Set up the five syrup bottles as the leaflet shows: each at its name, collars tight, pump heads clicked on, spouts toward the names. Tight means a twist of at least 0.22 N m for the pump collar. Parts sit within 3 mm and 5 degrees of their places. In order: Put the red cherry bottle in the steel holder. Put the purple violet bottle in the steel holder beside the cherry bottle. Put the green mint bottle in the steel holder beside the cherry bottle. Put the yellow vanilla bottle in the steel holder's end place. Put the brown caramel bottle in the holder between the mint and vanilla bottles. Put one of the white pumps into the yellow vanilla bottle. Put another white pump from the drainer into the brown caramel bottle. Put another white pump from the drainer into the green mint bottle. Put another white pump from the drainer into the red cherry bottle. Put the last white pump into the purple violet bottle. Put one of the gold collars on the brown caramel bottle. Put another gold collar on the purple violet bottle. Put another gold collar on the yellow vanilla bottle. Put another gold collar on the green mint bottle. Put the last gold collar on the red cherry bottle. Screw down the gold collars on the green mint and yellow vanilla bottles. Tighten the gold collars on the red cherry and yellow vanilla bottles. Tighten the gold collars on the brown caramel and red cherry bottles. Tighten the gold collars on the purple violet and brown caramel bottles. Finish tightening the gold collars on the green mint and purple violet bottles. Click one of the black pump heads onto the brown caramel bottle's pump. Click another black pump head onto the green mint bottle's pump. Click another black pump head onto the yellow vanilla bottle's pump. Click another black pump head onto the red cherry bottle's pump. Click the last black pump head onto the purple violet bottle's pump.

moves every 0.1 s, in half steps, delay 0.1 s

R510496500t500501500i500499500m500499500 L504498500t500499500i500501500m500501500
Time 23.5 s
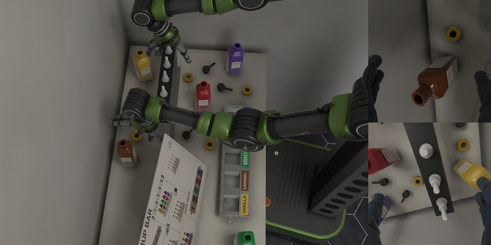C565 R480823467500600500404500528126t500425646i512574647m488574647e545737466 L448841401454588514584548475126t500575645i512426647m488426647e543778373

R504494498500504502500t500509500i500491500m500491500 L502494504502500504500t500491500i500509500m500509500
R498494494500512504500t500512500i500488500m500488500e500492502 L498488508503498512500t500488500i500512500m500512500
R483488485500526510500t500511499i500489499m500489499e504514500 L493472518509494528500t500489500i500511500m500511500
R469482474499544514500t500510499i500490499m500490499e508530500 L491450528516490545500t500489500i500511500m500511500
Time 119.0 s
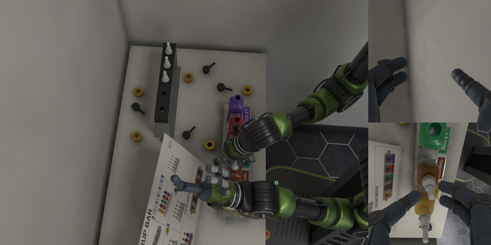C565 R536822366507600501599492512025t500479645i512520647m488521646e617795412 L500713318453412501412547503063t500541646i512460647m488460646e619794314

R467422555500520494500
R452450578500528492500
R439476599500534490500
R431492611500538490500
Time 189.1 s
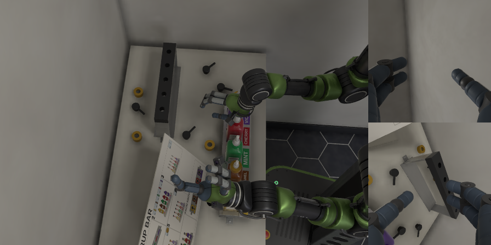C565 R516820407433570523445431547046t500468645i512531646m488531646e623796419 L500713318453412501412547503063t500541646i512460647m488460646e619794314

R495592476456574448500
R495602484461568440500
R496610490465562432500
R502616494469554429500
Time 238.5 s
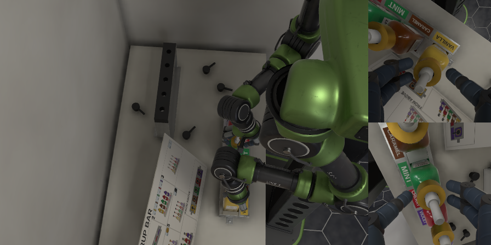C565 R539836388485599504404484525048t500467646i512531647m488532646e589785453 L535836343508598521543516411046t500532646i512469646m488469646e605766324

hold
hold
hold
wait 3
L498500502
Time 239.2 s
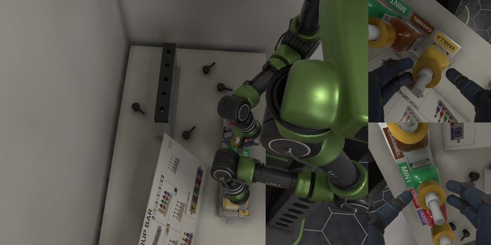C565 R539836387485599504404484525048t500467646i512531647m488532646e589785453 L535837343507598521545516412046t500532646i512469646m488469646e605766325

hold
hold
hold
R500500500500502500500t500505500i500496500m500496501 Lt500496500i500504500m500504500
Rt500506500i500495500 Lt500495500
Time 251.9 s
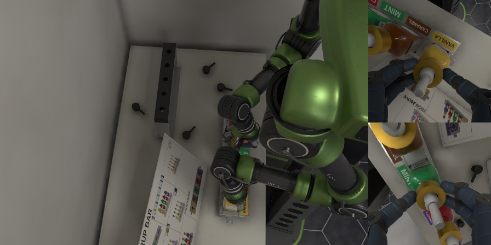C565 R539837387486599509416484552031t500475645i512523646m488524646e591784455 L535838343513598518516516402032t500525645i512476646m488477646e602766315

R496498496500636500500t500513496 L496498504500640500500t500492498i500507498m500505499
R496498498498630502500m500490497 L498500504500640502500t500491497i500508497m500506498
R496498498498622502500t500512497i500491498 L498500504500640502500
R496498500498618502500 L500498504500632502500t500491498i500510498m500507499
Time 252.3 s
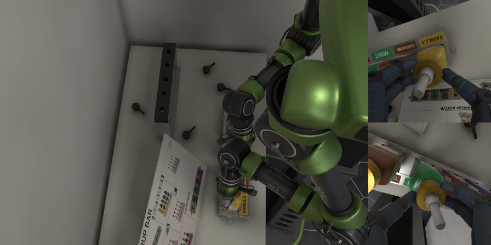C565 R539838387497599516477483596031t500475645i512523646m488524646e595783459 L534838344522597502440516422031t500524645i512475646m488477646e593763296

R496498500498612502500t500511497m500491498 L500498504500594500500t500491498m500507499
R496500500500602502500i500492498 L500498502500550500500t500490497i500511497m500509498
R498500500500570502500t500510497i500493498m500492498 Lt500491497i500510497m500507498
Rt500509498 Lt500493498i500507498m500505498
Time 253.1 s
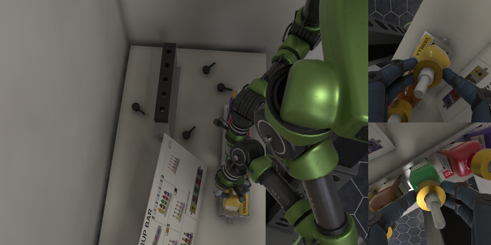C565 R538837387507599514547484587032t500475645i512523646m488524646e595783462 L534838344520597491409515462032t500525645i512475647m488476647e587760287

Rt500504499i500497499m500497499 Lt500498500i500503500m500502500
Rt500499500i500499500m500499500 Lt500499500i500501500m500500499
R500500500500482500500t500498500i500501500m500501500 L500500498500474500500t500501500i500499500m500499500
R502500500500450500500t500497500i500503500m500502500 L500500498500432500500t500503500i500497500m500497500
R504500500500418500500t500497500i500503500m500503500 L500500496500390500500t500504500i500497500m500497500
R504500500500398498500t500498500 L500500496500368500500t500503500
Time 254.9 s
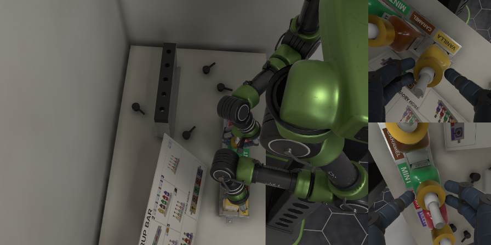C565 R539837387485599503404484525042t500470645i512529647m488529647e589784453 L535838343507598521545516412041t500530645i512472647m488472646e605766325

Rt500504501i500495500m500495500 Lt500495500i500505499m500505500
L500500502500502500500
R500500500500502500500t500504500 Lt500499500i500501499m500500501
R500500500500510500500t500508498i500494499m500494499 L500500500500510500500t500494498i500506499m500504499
R500500498500546500500t500513495i500490497m500490497 L500500500500546500500t500488496i500510497m500508497
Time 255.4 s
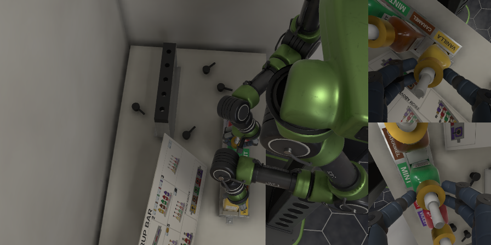C565 R539837387485599504405484526033t500474646i512525647m488524647e589784453 L535838343507598521543516411034t500526645i512474646m488475647e605766324

R498500498500588500500t500513496i500490497 L498500502500590500500t500491498i500508498m500506498
R498500496500622500500t500511497i500491498 L496500504500624500500t500491498i500509498m500506499
R496500496500636500500t500509498i500492498m500492498 L496498504500636500500t500490498i500510498m500506499
R496500496500636500500 L496498504500640500500t500489496i500511497m500508498
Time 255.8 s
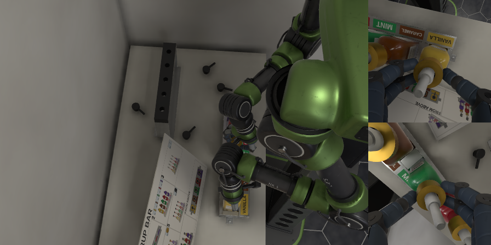C565 R539838387490599513436484575031t500475645i512523646m488523646e592784456 L534838343518597513486516402031t500524645i512476646m488477646e600765311

R496500498498630500500i500493498m500493498 L498500504500640500500t500489497m500507498
R496500498498622502500t500508498 L498500504500640502500t500489497i500512497m500508498
R496500500498616502500i500494498 L500498504500632502500m500509498
R496500500500612502500i500494499m500494499 L500498504500596502500
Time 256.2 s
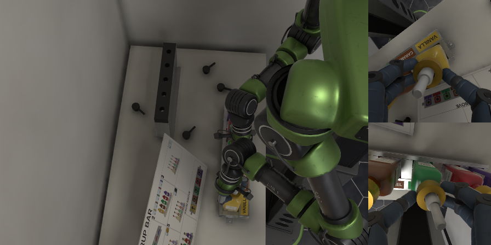C565 R539838387500599516502484599031t500475645i512524646m488523646e595783460 L534838344522597496420515442030t500524645i512476646m488477646e590762292

R496500500500602502500 Lt500490497i500511497m500507498
R498500498500570502500t500507498 Lt500491498i500510498
R498500500498536502500 L500500500t500492498i500509498m500505499
R500500500498512500500t500506499 Lt500493498
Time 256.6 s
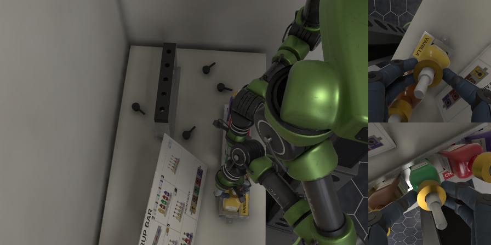C565 R538838387507599514546484587032t500476645i512524647m488524647e595783462 L534838344520598491409515462031t500524645i512476647m488477646e586760287

Rt500505499i500494498m500494498 Lt500496499i500506498m500502499
Lt500497500i500506499
Rt500505499i500495499m500495499 Lm500502500
Lt500496499m500503500
Rt500504499i500496499m500496499 Li500505499m500502500
Rt500501500i500498500m500498500 Lt500499500i500502500m500501500
R500500500500502500500t500499500i500501500m500501500 L500500500500492500500t500501500i500499500m500499500
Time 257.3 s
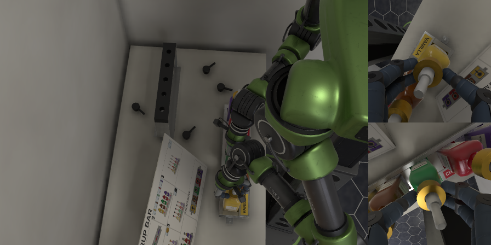C565 R538838387508599514547484587032t500475645i512524647m488524647e595783462 L534838344520598491409515462032t500525645i512475647m488476646e587760287

Rt500498500i500502500m500502500 L500500498500454500500t500503500i500498500m500498500
R498498500t500497500i500503500m500503500 L500500496502410500500t500504500i500497500m500497500
R500486502t500495500i500504500m500504500 L500500496500376500500m500497500
R500468502500498500500t500495500i500505500m500505500 L500500498500364500500i500498500m500499499
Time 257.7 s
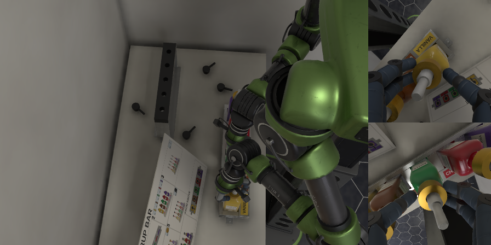C565 R538837387508599514548484586040t500471645i512528647m488528647e595783462 L534838343522598501431516429039t500529645i512472647m488472647e593762296

R500438502500494500500t500496500i500505500m500505500 L502498498498360498500
R500410502500488498500i500502500m500502500 L504498498500360498500t500501500m500499500
R500390508500472490500 L504498498500360498500
R499386516503454482500 L504500498500368500500
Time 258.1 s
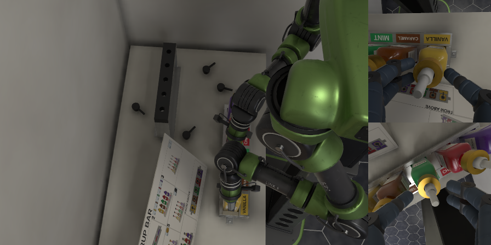C565 R538824387508599514542484589047t500468645i512532647m488532647e594783460 L535838343515597517505516401041t500530645i512471647m488472646e602766315

R498404536505442476500 L502500498498406500500
R497430558503438476500
R500468580495438482500
R506500588485440487500 L500500500500498498500
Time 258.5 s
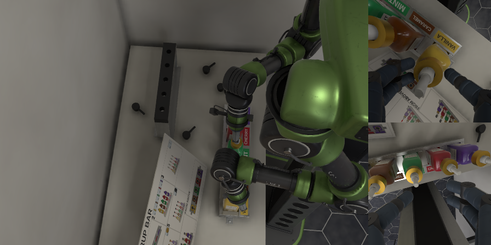C565 R538811395514597519508480598047t500468645i512532647m488532647e593784454 L535838343507598521544515412041t500530645i512471647m488472646e605766324

R512538585480440489500
R515568569483438487500
R512584547495442482500
R507586524505448478500
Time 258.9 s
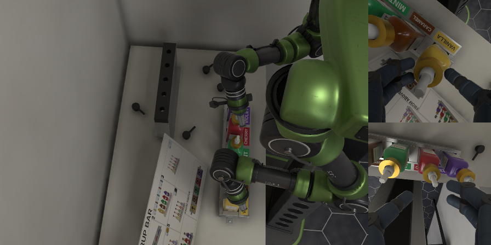C565 R540820408516598514472491596047t500468645i512532647m488532647e601783455 L535838343507598521545515412041t500530645i512471647m488472646e605766325

R502584508509448482500
R500582500506446490500
R500568498504452496500 L500500500
R502550500502464500500
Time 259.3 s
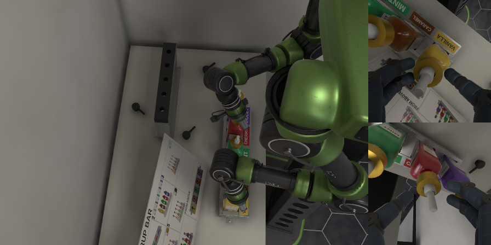C565 R540834409517596523444490582047t500468645i512532647m488532647e595784453 L535838343508598521544515412041t500530645i512471647m488472646e605766325

R502526502
R504512502
hold
hold
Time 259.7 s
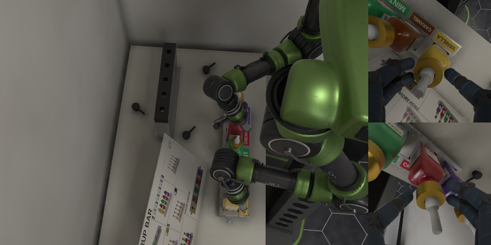C565 R541837409515596525437489577047t500468645i512532647m488532647e595784453 L535838343508598521544515412041t500530645i512471647m488472646e605766325

hold
Rt500504500i500495500m500495500 Lt500496500i500505499m500504500
Rt500505500 Lt500496499m500503500
R500500500t500505500i500495500m500495500 Lt500485495i500513496m500511497
R500500500500502500500t500502500i500499500m500499500 L500500500500510500500t500497499i500503499m500502499
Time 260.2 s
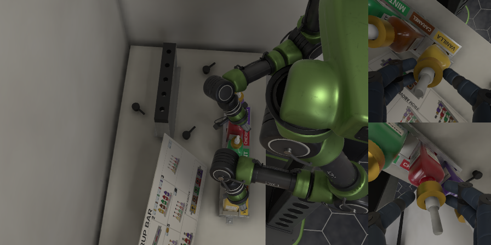C565 R541837409515596525438489577038t500472645i512527647m488527647e595784453 L535838343508598521544515412032t500525644i512475646m488476646e605766325

Rt500509498i500493498m500493498 L498500500500546500500t500490498i500509498m500507499
R500500500500510500500t500503500i500497500m500497500 L496500502500590500500t500485496i500513497m500511498
R498500502500546500500t500508498i500493499m500493499 L496500502500624500500
R496500502500588500500t500514495i500490497m500488497 L496500504500636500500
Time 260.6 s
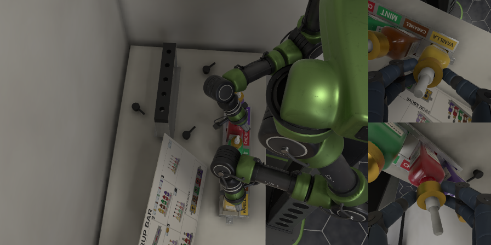C565 R541837409517596524443489582032t500475645i512524646m488525647e595784453 L535838343515597516506515401030t500524644i512476646m488478646e602766315

R494500504500622500500 L496500504500640502500t500487496i500512497m500509497
R496500504498638500500t500508498i500495499m500493498 L498500506500640502500t500490497i500511497m500508498
R496500506500642502500i500495499 L498500506502640502500
R498500506500642502500 L500500504500632500500
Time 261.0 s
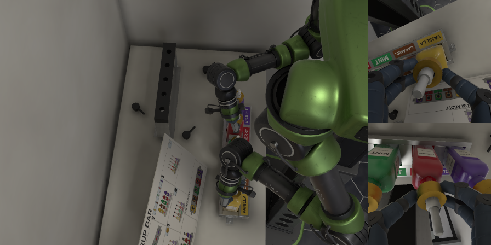C565 R540837409529595506514489598031t500476645i512523646m488524646e606782455 L534838344522598500432515428030t500523644i512475646m488477646e593763296

R498500504500636502500 L500500502500594500500t500491498m500508498
R500500504500624502500 L500500500500550500500i500510498m500507498
R500498502500586502500t500506498i500495499m500493498 Lt500492498i500509498
L500500500t500493498m500506498
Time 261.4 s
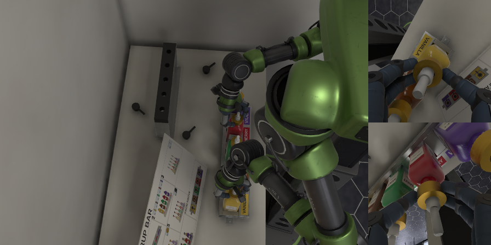C565 R540837409526595485576489564031t500476645i512524646m488525647e619777459 L534838344520597491409515462030t500524645i512475647m488477646e587760288

Rm500494498 Li500508498m500505499
R498500500500502502500t500505499i500496499m500495499 Lt500497499i500506498m500503499
Rt500504499i500497499m500496499
Rm500495499
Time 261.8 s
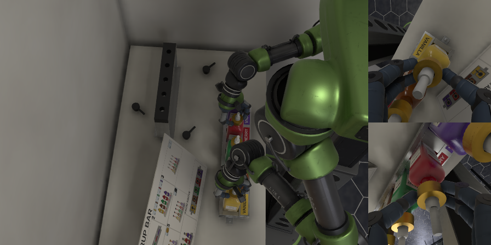C565 R540837409524596484580490560032t500476645i512524646m488525647e620776460 L534838344520597491409516462031t500524645i512475646m488476646e588760288

Lt500494499i500507499m500504499
Rt500502499i500498499m500497499 Lt500497499i500503499m500502499
Rt500501500i500500501m500499500 Lt500499500i500499500m500500501
R500500498500478500500t500499500i500501500m500502500 L500500498500474500500t500502500i500498500m500498500
R500500498500440500500t500497500i500503500m500503500 L500500496500432500500t500503500i500498500m500497500
R500500496500400500500t500497500m500503500 L500500496500390500500t500503500i500498500
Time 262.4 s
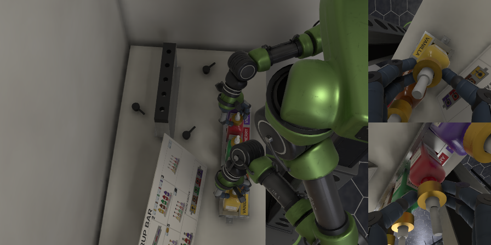C565 R540837409525596485576490564034t500475645i512526647m488527647e618777459 L534838344521598493412515456034t500526645i512473647m488475647e590761290

R500500496500374500500 L500500496500368500500
R500500494500360500500i500501500 L500500498500360500500
R502498496500356498500 L502500498500360500500t500501500m500499500
R502498496500356498500t500499500i500501500 L502500498498360500500t500502500
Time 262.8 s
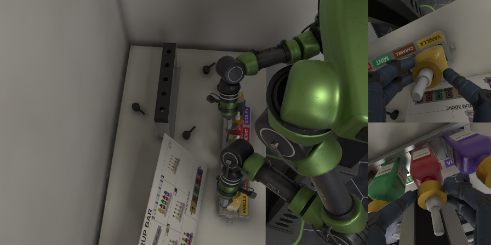C565 R540838409528596506516489598039t500472645i512528646m488529647e605782455 L534838343520598509466516407038t500528645i512471647m488473646e599765308

R504498496500356498500t500498500 L504498496498362498500t500502501m500498500
R504498496500382498500 L504498498498386498500
R504498498500426496500t500499501 L504500498500430498500
L502500500500470500500
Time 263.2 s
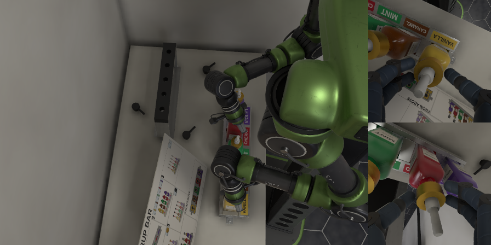C565 R540837409516596524443489582041t500471645i512528646m488529647e595784453 L535838343509598520538515409041t500530646i512471647m488471646e605766324

R502500502500492498500
hold
hold
R500500500t500505500i500496500m500496500 Lt500495500i500504500m500504500
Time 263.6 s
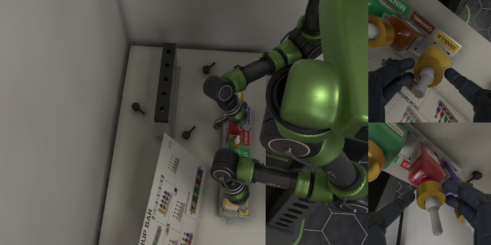C565 R540837409515596525437490577041t500470646i512528646m488529647e595784453 L535838343507598521545516412042t500530646i512471647m488471646e605766325

Rt500505499i500497500 Li500505500
R500500500500502500500t500516495i500488497m500488497 L500500500500502500500m500504500
R500500500500510500500t500504499i500498500m500497499 L500500500500510500500t500495498i500504499
R498500502500546500500t500510497i500495499m500493498 L498500502500546500500t500487496i500510497m500508498
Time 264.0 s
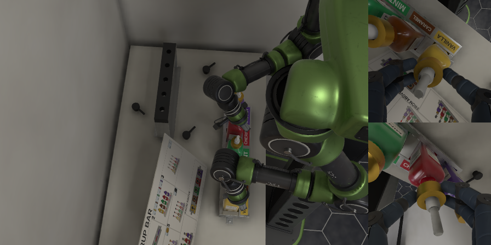C565 R540837409515596525438490578031t500476645i512524646m488525646e595784453 L535838343507598521543516411034t500526646i512474647m488475646e605766324

R496500502500590500500t500515495i500490498m500488497 L498500502500590500500t500487496m500508498
R496500504500624500500t500510497i500494498m500492498 L496500504500624500500i500511497
R496500504500638500500t500510497i500494498m500491498 L496500504500636500500t500490498i500509498m500506499
R498500506500642502500 L496500504500640500500t500491498m500505499
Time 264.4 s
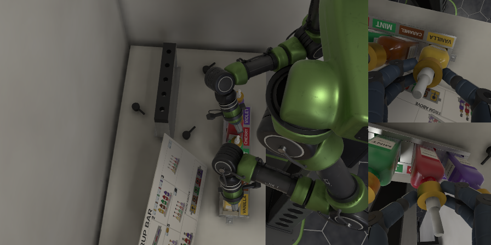C565 R540838409527595512493489599031t500476644i512523646m488525646e602782454 L534838343518597513486516402031t500524645i512475646m488477646e600765310

R498500506500642502500t500511497i500493498 L498500504500640500500t500492498i500508498m500504499
R500500506500638502500 L498500506500640502500t500493498i500508498
R500500504500624502500t500510497 L500500504500632502500i500507498
R500498502500584502500 L500500502500594502500t500494498i500508498m500504499
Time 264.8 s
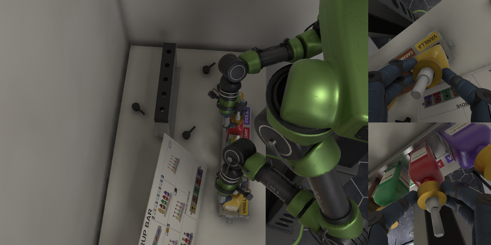C565 R540838409528595489567489574030t500477644i512524646m488525646e617778458 L534838344522597496419515443031t500524645i512474647m488476646e590762292

R500498500500544502500 L500500500500550500500t500495498i500507498
hold
Rt500507498i500495499m500493498 Li500508498
Rt500505499i500496499m500494498 Lt500492498i500509498m500506499
